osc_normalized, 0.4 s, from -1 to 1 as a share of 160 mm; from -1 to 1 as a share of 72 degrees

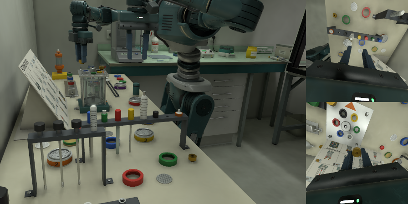R 493 -5 248, 0 0 -100, -52 85 0, 26. L 359 417 332, 0 1 -100, 100 -5 0, 34. Base. Camera 567 1168 449, -32 -89 -32, -95 32 5

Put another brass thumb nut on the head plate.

[-0.006, 0.000, -0.133, 0.000, 0.000, 0.000, 1.00, 0.000, 0.000, 0.000, 0.000, 0.000, 0.000, 0.39, 0.000, 0.000, 0.000]
